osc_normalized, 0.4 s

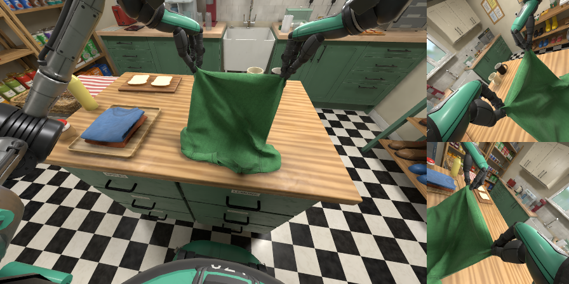R 542 -123 1137, 11 11 -99, 73 67 16, 0, tips 17 45 125, 23 53 126, 8 49 126, -13 47 122, -28 49 109. L 544 128 1144, 13 -12 -98, -73 66 -18, 0, tips 17 -36 125, 22 -51 126, 9 -51 127, -13 -47 122, -27 -49 109. Base. Head 9 43. Camera 129 13 1307, 64 11 -76, 15 -99 -2

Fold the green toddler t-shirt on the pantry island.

[-0.316, -0.001, 0.426, 0.067, -0.074, 0.038, 1.00, 0.000, 0.000, 0.000, 0.000, 0.000, 0.000, 0.000, 0.000, 0.000, 0.000, 0.000, 0.000, 0.000, 0.000, 0.000, -0.318, 0.004, 0.425, -0.060, -0.070, -0.039, 0.99, 0.000, 0.000, 0.000, 0.000, 0.000, 0.000, 0.000, 0.000, 0.000, 0.000, 0.000, 0.000, 0.000, 0.000, 0.000, 0.000, 0.000, 0.000, 0.000, 0.000]
